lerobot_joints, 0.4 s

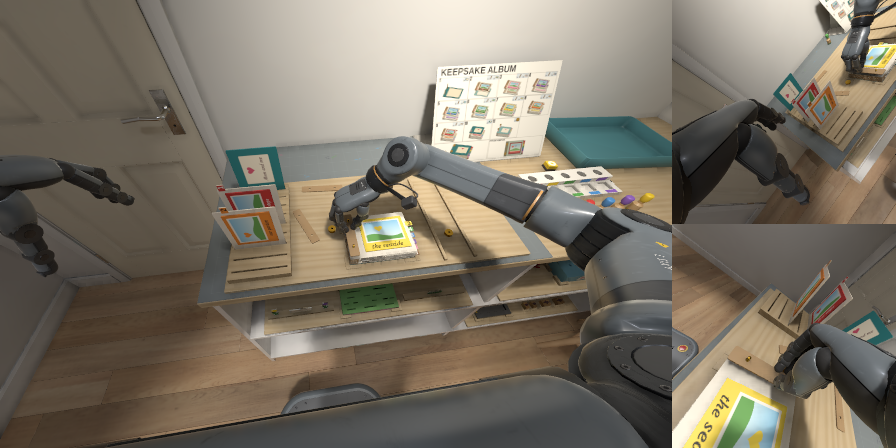R joints 44 58 -52 92 -77 61 122, 504 -96 72, -1 2 -100, 7 100 2, 6, tips 16 35 124, 24 54 125, 6 60 125, -13 42 56. L joints 67 146 -64 136 -48 46 164, 372 294 307, 0 1 -100, -94 34 0, 96, tips 17 13 122, 29 -106 123, 6 -107 125, -18 -107 121. Torso joints 676. Base. Head -8 52. Camera 125 -10 573, 61 -9 -79, -14 -99 0
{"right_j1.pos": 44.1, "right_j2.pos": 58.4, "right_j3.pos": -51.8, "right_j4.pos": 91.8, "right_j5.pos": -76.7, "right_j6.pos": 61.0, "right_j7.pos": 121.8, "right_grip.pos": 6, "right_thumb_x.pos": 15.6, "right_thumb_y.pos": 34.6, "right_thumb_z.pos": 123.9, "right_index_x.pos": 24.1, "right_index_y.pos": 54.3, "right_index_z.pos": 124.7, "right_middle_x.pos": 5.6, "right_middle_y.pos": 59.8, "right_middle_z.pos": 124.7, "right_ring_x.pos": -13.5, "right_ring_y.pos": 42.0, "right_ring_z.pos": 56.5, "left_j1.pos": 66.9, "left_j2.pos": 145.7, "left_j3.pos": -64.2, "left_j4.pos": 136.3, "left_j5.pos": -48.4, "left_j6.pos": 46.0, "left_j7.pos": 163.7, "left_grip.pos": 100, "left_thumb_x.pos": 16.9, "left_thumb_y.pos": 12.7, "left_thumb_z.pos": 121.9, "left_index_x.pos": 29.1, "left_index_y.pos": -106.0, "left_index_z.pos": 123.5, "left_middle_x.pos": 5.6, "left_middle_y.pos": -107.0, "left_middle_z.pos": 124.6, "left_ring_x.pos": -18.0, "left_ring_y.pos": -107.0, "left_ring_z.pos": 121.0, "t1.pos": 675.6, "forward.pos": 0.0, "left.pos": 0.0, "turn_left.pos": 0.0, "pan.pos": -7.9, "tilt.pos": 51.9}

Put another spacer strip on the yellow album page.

{"right_j1.pos": 43.5, "right_j2.pos": 58.0, "right_j3.pos": -52.2, "right_j4.pos": 91.1, "right_j5.pos": -77.0, "right_j6.pos": 60.4, "right_j7.pos": 120.9, "right_grip.pos": 0, "right_thumb_x.pos": 18.3, "right_thumb_y.pos": 46.1, "right_thumb_z.pos": 120.5, "right_index_x.pos": 24.1, "right_index_y.pos": 48.1, "right_index_z.pos": 122.5, "right_middle_x.pos": 5.6, "right_middle_y.pos": 55.7, "right_middle_z.pos": 122.9, "right_ring_x.pos": -13.4, "right_ring_y.pos": 42.1, "right_ring_z.pos": 56.4, "left_j1.pos": 66.8, "left_j2.pos": 145.7, "left_j3.pos": -64.1, "left_j4.pos": 136.3, "left_j5.pos": -48.4, "left_j6.pos": 46.0, "left_j7.pos": 163.8, "left_grip.pos": 100, "left_thumb_x.pos": 16.8, "left_thumb_y.pos": 12.6, "left_thumb_z.pos": 122.0, "left_index_x.pos": 29.1, "left_index_y.pos": -106.0, "left_index_z.pos": 123.5, "left_middle_x.pos": 5.6, "left_middle_y.pos": -106.9, "left_middle_z.pos": 124.6, "left_ring_x.pos": -18.0, "left_ring_y.pos": -107.0, "left_ring_z.pos": 121.0, "t1.pos": 675.5, "forward.pos": 0.0, "left.pos": 0.0, "turn_left.pos": 0.0, "pan.pos": -8.0, "tilt.pos": 51.9}
